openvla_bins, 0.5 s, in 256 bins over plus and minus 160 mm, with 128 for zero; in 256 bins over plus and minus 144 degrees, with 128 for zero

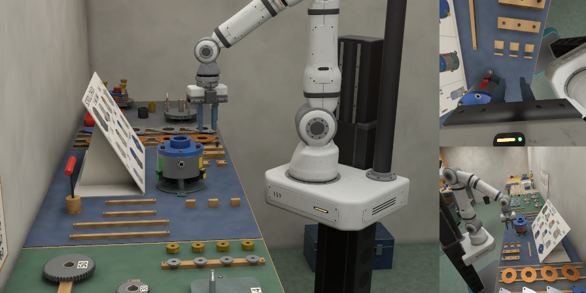R -37 -60 1799, -1 96 28, 96 -8 28, 30. Base. Camera 611, 1 -96 -29

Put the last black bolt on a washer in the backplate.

141 129 217 128 84 114 70 128 128 128
